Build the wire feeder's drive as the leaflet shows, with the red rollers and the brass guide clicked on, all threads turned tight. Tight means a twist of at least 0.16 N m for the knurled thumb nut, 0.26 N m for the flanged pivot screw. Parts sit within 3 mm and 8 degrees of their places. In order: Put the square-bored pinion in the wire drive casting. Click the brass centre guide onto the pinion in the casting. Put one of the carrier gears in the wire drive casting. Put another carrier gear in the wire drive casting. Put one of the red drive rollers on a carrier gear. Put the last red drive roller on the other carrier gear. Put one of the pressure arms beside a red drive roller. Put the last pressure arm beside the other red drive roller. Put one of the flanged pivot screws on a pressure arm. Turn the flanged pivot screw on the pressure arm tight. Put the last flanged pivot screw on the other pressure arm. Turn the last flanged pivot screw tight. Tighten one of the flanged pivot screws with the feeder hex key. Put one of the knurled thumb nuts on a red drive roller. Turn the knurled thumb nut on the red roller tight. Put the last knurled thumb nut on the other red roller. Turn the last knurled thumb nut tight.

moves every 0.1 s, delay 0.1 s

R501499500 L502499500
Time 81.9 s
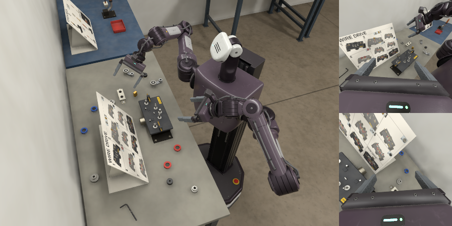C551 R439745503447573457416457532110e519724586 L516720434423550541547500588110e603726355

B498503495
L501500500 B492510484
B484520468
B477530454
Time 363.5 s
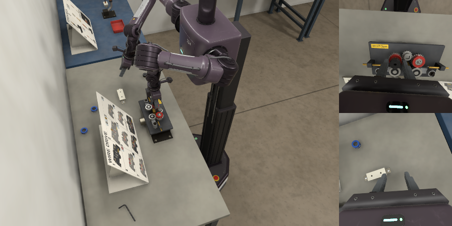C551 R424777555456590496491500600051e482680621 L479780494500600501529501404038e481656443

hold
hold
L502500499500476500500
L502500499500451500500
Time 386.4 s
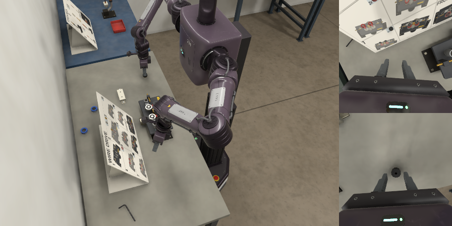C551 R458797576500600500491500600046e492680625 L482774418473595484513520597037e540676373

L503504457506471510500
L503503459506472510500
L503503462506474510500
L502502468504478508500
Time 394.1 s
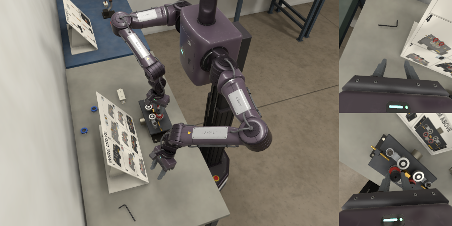C551 R484776477500600500410500545028e443677530 L483777387464590476443500582050e570679374

R502502502
R502502502500500499500
R502502502
R501502502500500500500
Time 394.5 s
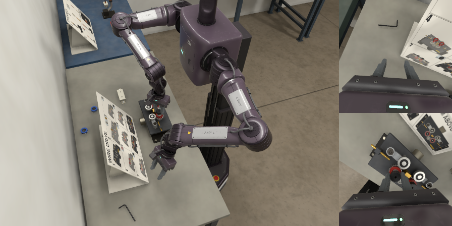C551 R485778478500600500410500544028e443678530 L483777387464590476443500582050e570679374

R501503501
R501503501
hold
hold
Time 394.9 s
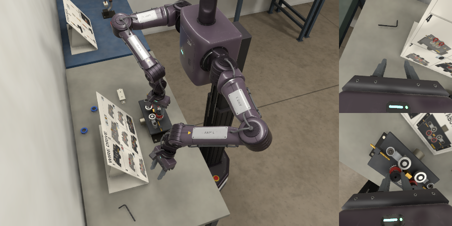C551 R485779478500600500410500544028e443678529 L483777387464590476443500582050e570679374

hold
R500501501
R500503501
R501503501
hold
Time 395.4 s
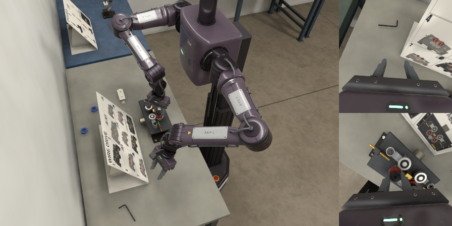C551 R485780478500600500410500544028e443679529 L483777387464590476443500582050e570679374

hold
R501502501500523500500
R501502501500546500500
R501501501500554501500e499507502
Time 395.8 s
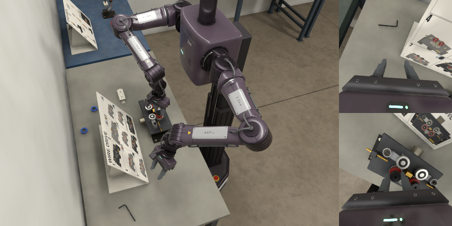C551 R485780478500600500423500564028e443680530 L483777387464590476443500582050e570679374

R501501501500554501500e500499498
R501501501500554500500e501502499
R501501501500555500500e500501500
R501501501500555501500e500502499
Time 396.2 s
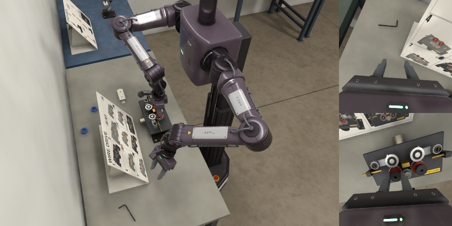C551 R485780477501600500495500600028e443682531 L483777387464590476443500582050e570680374

R501501501500554501500e500499498
R501501501500555500500e500502500
R501501501500555500500e500499499
R501501502500554500500e501499498
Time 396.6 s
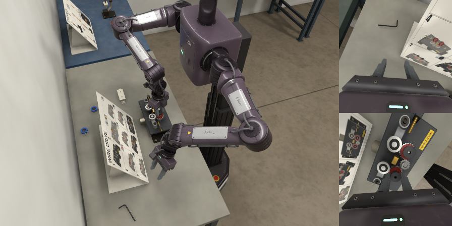C551 R485780477500600500571500571028e443682531 L483777387464590476443500582050e570680374

R501501501500554500500e500502500
R501501502500555500500e500501500
R501501502500555500500
R501500501500554500500e500511503
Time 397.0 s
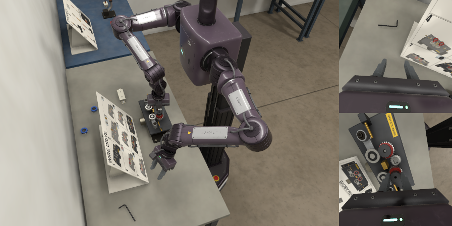C551 R485780477500600500600500496028e443682531 L483777387464590476443500582050e570680374

R501500502500551500510e501506500
R501500502500532500500
hold
hold
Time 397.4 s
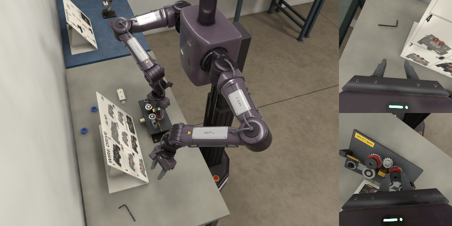C551 R485780477500600500580500440033e443685532 L483777387464590476443500582050e570680374

R500500501500500500500
hold
hold
hold
hold
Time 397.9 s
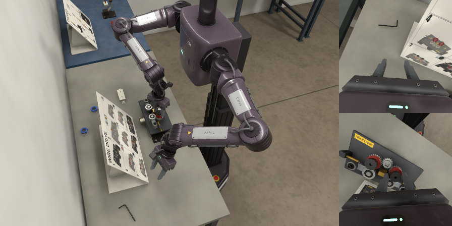C551 R485780477500600500580500440038e443685532 L483777387464590476443500582050e570680374

R501499501500475500500e501491495
R501499501500451500500
R501500502500443500500
R501500502500442500500e501484493
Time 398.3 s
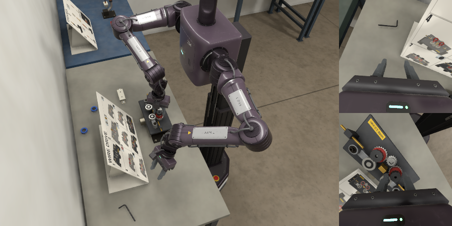C551 R485780477500600500599500484038e443682530 L483777387464590476443500582050e570680374

R501499501500443500500
R500499501500443500500e504482491
R501500501500442500500
R501499501500443500500e505482491
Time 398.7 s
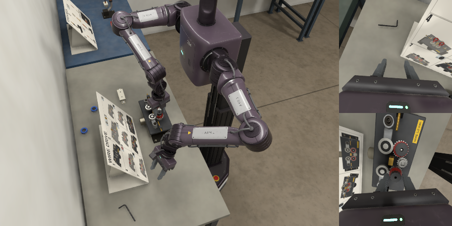C551 R485780477500600500575500567038e444674527 L484777387464590476443500582050e570680374

R501499502500443499500
R500500502500442499500
R501500501499442500500e507481491
R501499501499443500500
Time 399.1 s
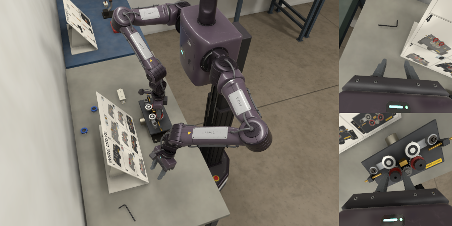C551 R485780478500600501496499600038e446667523 L483777387464590476443500582050e570680374

R500499501500443500500
R500499501500443500500e511481489
R501499501500443500500
R501500502500442500500e507489493
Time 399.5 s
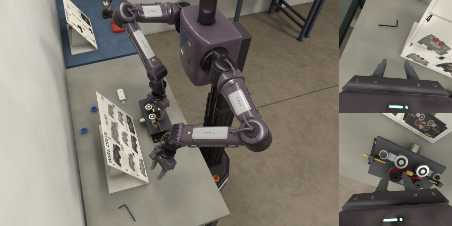C551 R485780477500600500420500560038e451658518 L483777387464590476443500582050e570680374

R500500502500442500500e504494496
R500499501500443499500e500499500
R501499501500443499500e498502502
R501500502499443500500e500500500
